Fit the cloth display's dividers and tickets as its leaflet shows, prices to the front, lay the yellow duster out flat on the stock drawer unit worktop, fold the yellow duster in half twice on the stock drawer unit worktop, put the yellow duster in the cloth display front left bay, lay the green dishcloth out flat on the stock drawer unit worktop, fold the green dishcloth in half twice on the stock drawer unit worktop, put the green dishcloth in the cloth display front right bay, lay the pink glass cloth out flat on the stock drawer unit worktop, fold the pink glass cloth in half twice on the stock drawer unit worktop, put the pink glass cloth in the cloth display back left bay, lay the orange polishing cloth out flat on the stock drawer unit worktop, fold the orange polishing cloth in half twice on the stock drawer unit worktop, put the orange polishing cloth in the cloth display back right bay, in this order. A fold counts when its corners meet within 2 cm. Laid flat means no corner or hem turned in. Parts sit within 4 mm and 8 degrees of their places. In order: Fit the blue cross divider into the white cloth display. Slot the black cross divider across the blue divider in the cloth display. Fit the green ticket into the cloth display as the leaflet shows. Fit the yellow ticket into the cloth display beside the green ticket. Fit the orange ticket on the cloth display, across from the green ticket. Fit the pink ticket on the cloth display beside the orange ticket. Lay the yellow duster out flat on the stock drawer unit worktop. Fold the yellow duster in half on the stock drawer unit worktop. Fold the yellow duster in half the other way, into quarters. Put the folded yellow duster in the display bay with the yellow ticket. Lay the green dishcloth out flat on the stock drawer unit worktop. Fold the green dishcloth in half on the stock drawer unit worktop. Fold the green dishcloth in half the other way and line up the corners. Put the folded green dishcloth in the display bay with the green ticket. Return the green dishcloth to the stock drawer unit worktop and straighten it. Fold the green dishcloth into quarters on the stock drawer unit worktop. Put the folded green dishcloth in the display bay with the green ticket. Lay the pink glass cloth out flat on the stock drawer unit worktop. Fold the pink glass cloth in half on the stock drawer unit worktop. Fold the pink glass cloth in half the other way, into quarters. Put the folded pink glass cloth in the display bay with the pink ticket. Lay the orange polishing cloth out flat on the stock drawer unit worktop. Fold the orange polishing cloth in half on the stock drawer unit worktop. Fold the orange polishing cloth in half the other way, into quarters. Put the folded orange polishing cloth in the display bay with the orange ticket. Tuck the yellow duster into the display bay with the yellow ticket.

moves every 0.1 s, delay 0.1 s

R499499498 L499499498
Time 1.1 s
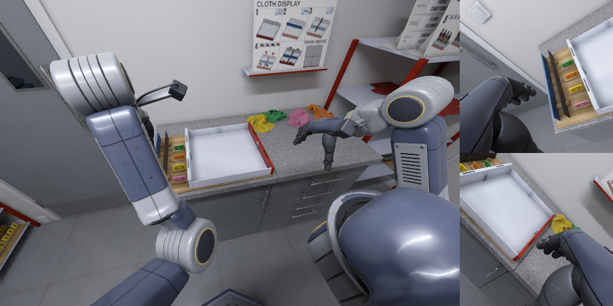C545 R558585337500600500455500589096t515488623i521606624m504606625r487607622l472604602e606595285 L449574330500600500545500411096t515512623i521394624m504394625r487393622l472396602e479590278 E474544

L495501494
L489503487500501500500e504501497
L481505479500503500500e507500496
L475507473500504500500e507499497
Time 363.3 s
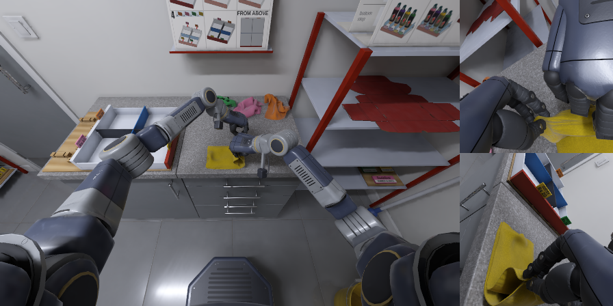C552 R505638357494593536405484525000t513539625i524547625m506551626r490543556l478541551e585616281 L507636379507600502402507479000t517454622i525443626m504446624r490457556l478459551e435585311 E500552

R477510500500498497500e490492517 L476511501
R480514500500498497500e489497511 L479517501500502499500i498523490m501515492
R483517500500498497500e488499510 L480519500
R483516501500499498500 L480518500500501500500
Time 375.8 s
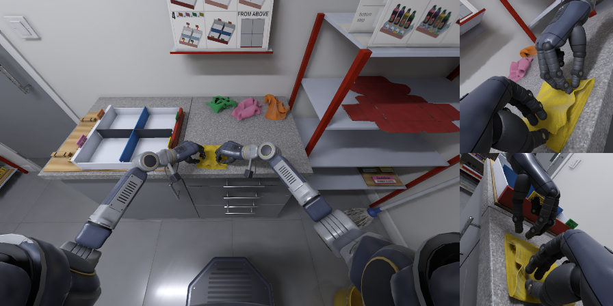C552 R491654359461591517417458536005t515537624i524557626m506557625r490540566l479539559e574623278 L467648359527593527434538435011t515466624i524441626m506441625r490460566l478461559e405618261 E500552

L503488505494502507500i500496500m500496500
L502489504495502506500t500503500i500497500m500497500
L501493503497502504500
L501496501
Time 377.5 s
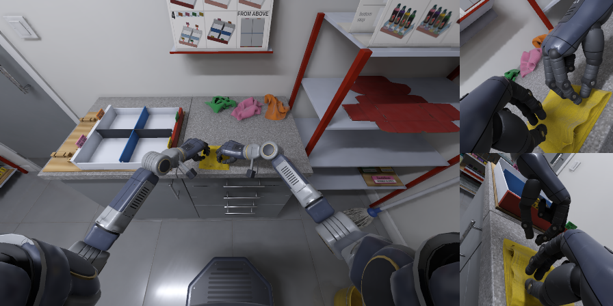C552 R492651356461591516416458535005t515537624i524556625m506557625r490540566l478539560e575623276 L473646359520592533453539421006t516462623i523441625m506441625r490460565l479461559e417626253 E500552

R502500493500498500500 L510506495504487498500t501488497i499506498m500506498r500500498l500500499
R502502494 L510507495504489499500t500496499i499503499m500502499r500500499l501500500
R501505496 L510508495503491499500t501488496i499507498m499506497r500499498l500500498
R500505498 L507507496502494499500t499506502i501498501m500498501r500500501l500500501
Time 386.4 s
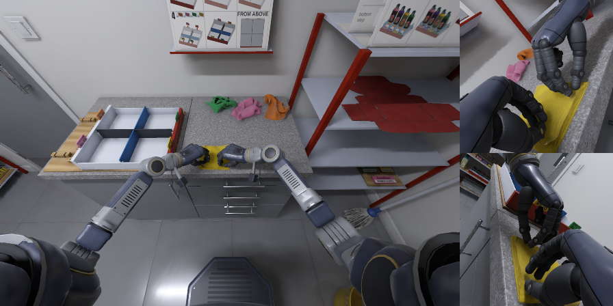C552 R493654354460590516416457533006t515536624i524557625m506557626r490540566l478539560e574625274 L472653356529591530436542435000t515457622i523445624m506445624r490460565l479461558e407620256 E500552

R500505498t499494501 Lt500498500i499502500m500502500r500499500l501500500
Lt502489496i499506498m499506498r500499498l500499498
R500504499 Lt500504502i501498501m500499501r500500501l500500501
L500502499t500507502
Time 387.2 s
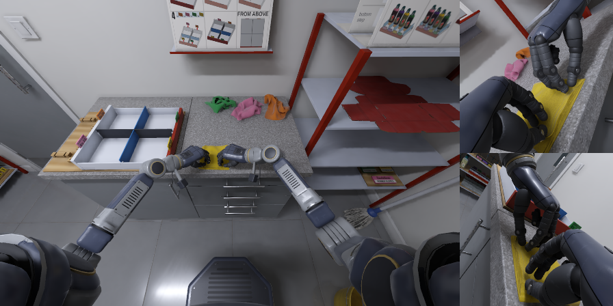C552 R493654354460590516416457533005t515537624i524557625m506557626r490540566l478539560e574625274 L472654356529591530436542435002t515461623i524443626m506444625r490460566l478461560e407620255 E500552

L496502497t499504501
R500505499 L495502496t499506502
L494502496t499507502
Rt499493502 L493502496t498508502
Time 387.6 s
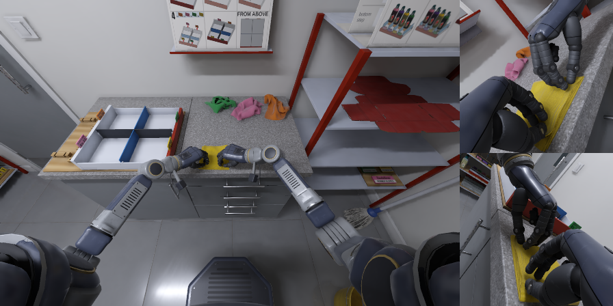C552 R493654354460590516416457533004t515538624i524557625m506557626r490540566l478539560e574625274 L470655355529591530436542435000t516458623i524443626m506443625r490460566l478461560e407621253 E500552

L493502496t498510503
L494502496
L495502497t497511503
Rt499491503 L497503498t497512503
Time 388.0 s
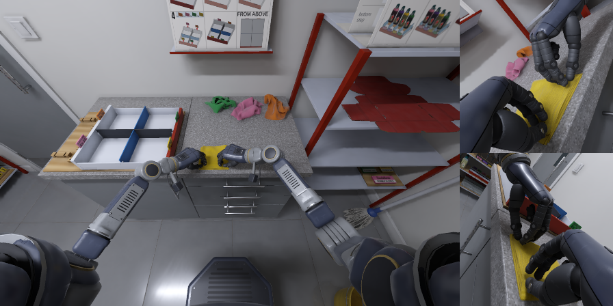C552 R493654354460590516416457533003t515539624i524557625m506557626r490540566l478539560e574625274 L468655354530591530437542435000t516459623i524443626m506443625r490460566l478461560e407621251 E500552

R500504499t499490503 Lt497513503
R500505499 Lt497514503
Rt498489502 Lt497515503
Rt498488502 L498503500t496516503
Lt496516503
R500504499t498487502 Lt496517503
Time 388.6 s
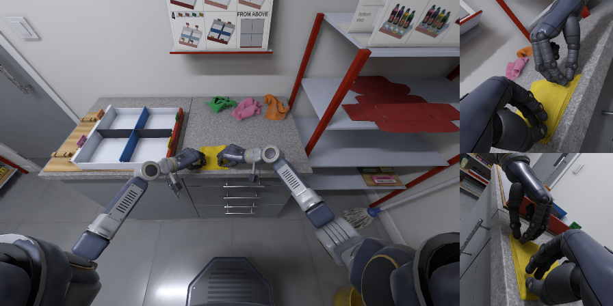C552 R493654354460590516416457533002t515540624i524557625m506557626r490540566l478539560e574625274 L468655354530591530437542435001t516460624i524443626m506443625r490460566l478461560e407621251 E500552

Rt498487503 Lt496517503
R500505499t498486503 L498503500t496518503
Lt496519503
hold
Rt499486503 L497503499t496519502
Rt499485503
hold
L497503500t495518503
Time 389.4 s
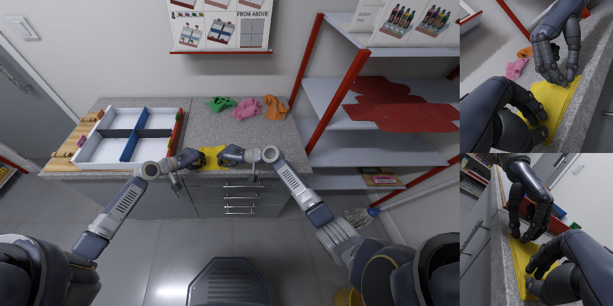C552 R492654354460590516416457533003t516539624i524557625m506557626r490540566l478539560e574625274 L468654354530591530437542435005t516464624i524443626m506443625r490460566l478461560e407621251 E500552

Rt498484503
hold
Rt498483503 L497503499
hold
Rt498482502 Lt495516502
L497503500
hold
Lt495515502
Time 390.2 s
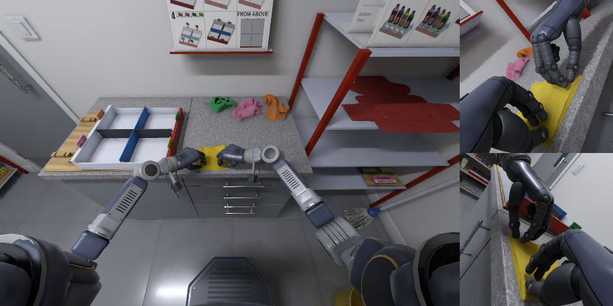C552 R492654354460590516416457533004t515538623i524557625m506557626r490540566l478539560e574625274 L468654354530591530437542435006t515464624i524443626m506443625r490460566l478461560e407621251 E500552

R502504499
Rt498483504 Lt494515502
L497500499t494514502
R502505499 L497497498
L497493497t495513502
R502505499 L498490498500500502500t498508501i500498500m500498500
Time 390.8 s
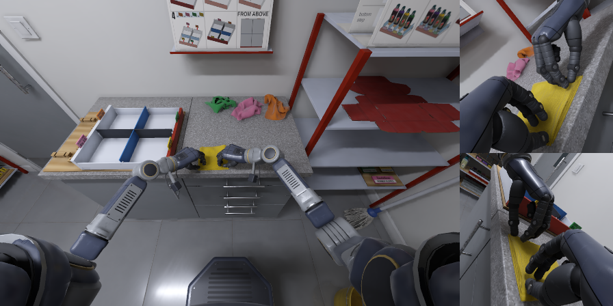C552 R493654354460590516416457533004t515538624i524557625m506557626r490540566l478539560e574625274 L468653353529591530436542435014t512472626i524443626m506443625r490460566l478461560e406621251 E500552

Rt498483503 L500490503498501503500t502496499
R502505499 L501490509496502504500t504492498i500496500m500496500
L501492512495502505500t504492498
Rt498484503 L501491512496502505500t503497499i500496500m500496500
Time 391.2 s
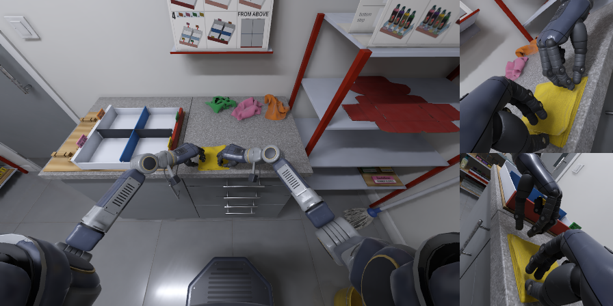C552 R493654354460590516416457533005t515537624i524557625m506557626r490540566l478539560e574625274 L467648356524594525433535435015t514470625i524440625m506439625r490460566l478461560e402616259 E500552

R501505499 L501492511496502504500t501500500
Rt498485503 L501492511496501504500t500502500i500497500m500497500
L501493509497501504500t500502500
R502505499t498486502 L501495506498501503500
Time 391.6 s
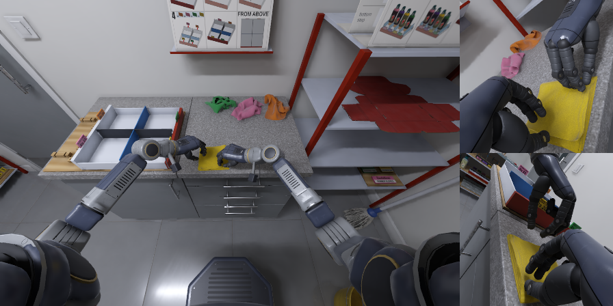C552 R493654354460590516416457533006t515536625i524557625m506557626r490540566l478539560e574625274 L467645360519596518429526435019t515470625i524436625m506436625r490460566l478461560e400610268 E500552

L500497503
hold
hold
Rt498487502
R502504499
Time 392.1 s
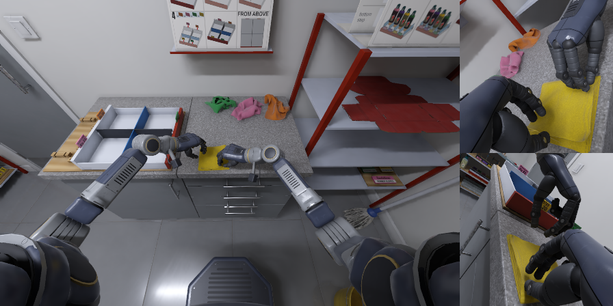C552 R493654354460590516416457533006t515536625i524557625m506557626r490540566l478539560e574625274 L467644361518597518429525435020t515471625i524436626m506436625r490460566l478461560e400609270 E500552

R503502499499500499500
R504499500t498486502i500502500m500502500
R507495501499501498500
R509492501499501497500t499487501i500503500m500504500
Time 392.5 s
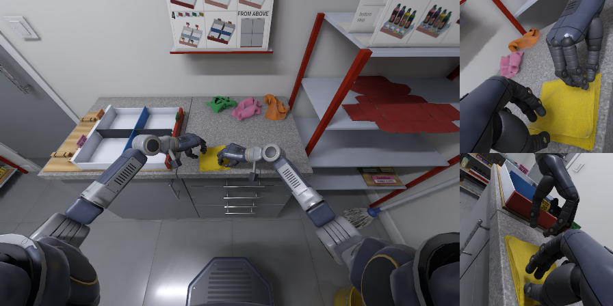C552 R494652354462591515415459534015t514529626i524558625m506558626r490540566l478539560e575624274 L467645361518597518429525435020t515471625i524436626m506436625r490460566l478461560e400609269 E500552

R510491500499501497500t500492500
R511490500499502497500t500496499i500503500m500503500
R511490500499502497500t501506499i500503500m500503500
R510491500499501497500t502507499i500504500m500503500
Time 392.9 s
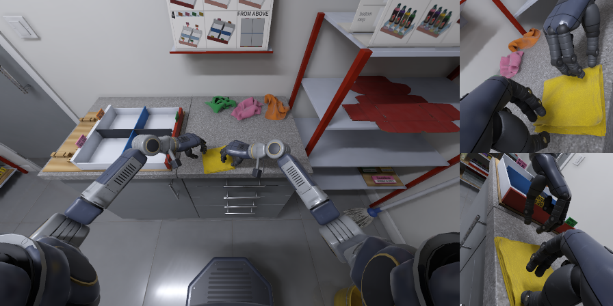C552 R499648355467593514414464537025t514522626i524562625m506562625r490540566l478539560e577623275 L467644361518597518429525435020t515471625i524436626m506436625r490460566l478461560e400609269 E500552

R508493500499501497500t501507499
R505494500t501504499
hold
R501499499
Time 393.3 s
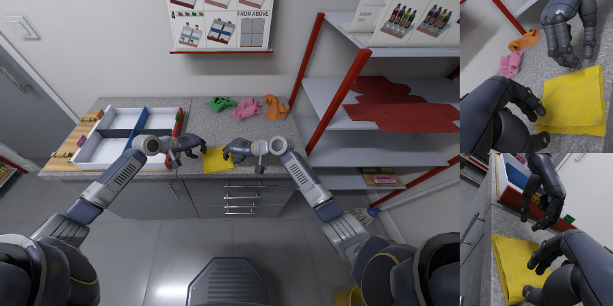C552 R501646355469594514414466538021t515529625i524564625m506564626r490540566l478539560e578622275 L467645361518597518429525435020t515471625i524436626m506436625r490460566l478461560e400609269 E500552

hold
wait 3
R503497499t500499500i500501500m500501500 L501500493502500498500t500502500i500498500m500498500
R506494499t500497500i500503500m500503500 L502500487504500495500t500503500i500496500m500496500
R509491499 L504500482506499493500t500505500i500494500m500494500
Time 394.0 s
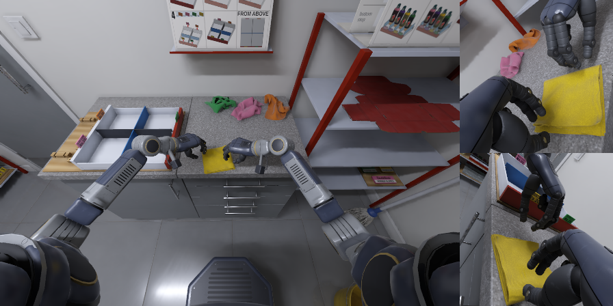C552 R502646355469594513414466538020t515529624i524565625m506564626r490540566l478539560e578622275 L467645360519596519429527435021t515471625i524435625m506435625r490460566l478461560e400610267 E500552

R511490498t500497500i500503500m500503500 L505501478508498492500t500503500i500497500m500497500e509520464
R512490499t500498500m500502500 L505501476509498491500t500507500i500494500m500494500
R513490499t500498500i500502500m500502500 L505502477509499491500t500503500i500498500m500498500
R516490499e509495500 L504507481508499491500t500510500i500491500m500491500
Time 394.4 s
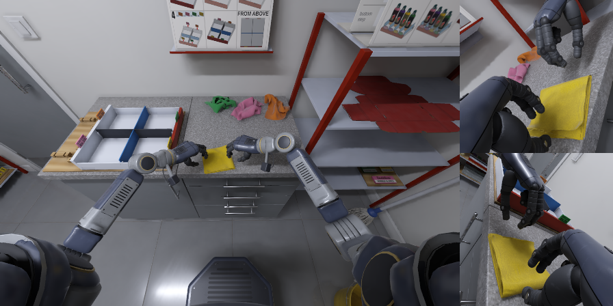C552 R507642355469594514414466538028t515526624i524568625m506568626r490540566l478539560e581622275 L469645351531589532436545438034t515478625i524428626m506428625r490460566l478461560e407621247 E500552

R520491499500500501500 L503513485508499491500t500503500i500498500m500498500
R522492499 L503518488509499491500t500510500i500490500m500490500
R523492499501500502500 L502521490509499491500t501502500i500498500m500498500e526511478
R523493499501500503500 L502522493507500493500t501510500i500490500m500490500e517506489
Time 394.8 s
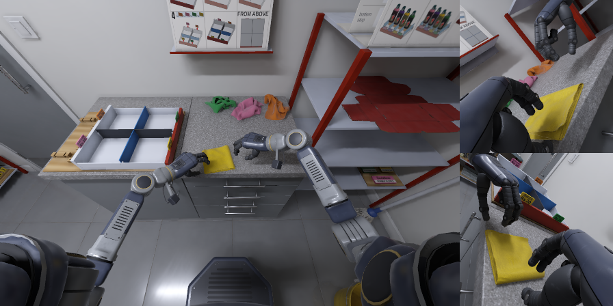C552 R515638355468594514414465538030t515525624i524569625m506569626r490540566l478539560e584621273 L471651345543579544445561444050t514486625i524421626m506421625r490460566l478461560e419628234 E500552

R521496499501500503500 L501523497504500496500t500509500i500491500m500491500e512504497
R515498499501500502500 L502518500502500498500e507503502
R509500499501500502500 L502513500e502502504
R505500499 L501507500e500501503
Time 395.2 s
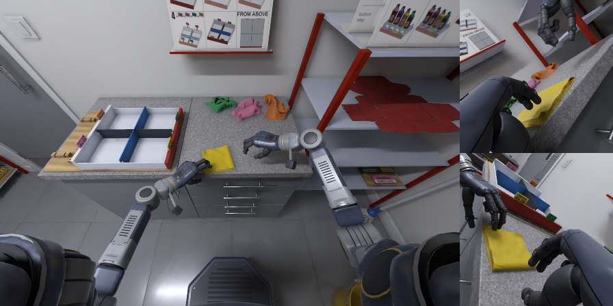C552 R522636355464592516416461537030t515525624i524569625m506569626r490540566l478539560e585622270 L472659345547574549449568447067t515494625i524412626m506412625r490460566l478461560e423629233 E500552

Le499500502
hold
hold
hold
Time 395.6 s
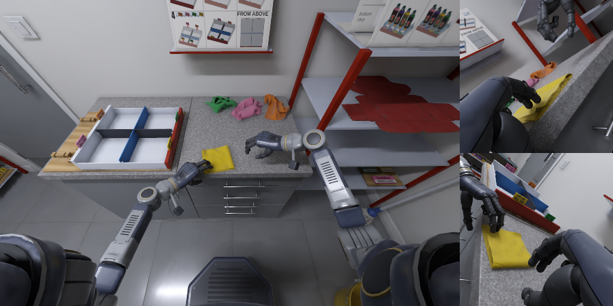C552 R524636355463592516416460537030t515525624i524569625m506569626r490540566l478539560e585622270 L472660345547574549448567447069t515495625i524411626m506411625r490460566l478461560e423629234 E500552

hold
L500500499
L500502499
L500503499
L500502499
L499501497
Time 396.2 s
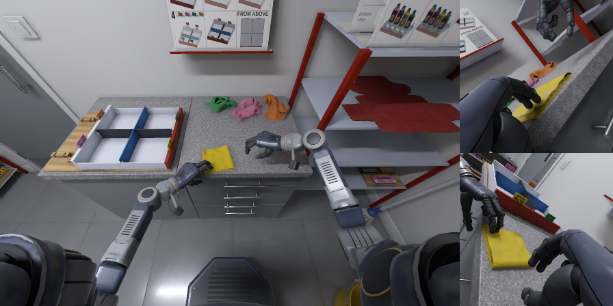C552 R524636355463592516416460537030t515525624i524569625m506569626r490540566l478539560e585622270 L472661345547574549448567447069t515495625i524411626m506411625r490460566l478461560e423629234 E500552

L498501495
R500499499 L497501494
L497501492
L496500492
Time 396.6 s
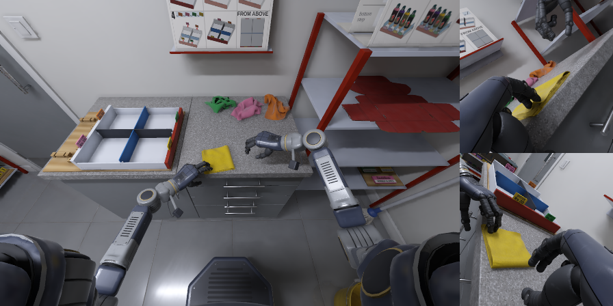C552 R524636355463592516416460537030t515525624i524569625m506569626r490540566l478539560e585622270 L471662344547574549448567447070t515495625i524410626m506411625r490460566l478461560e423629232 E500552

L497500492
L497501493i499501500
L497501493
L497501494
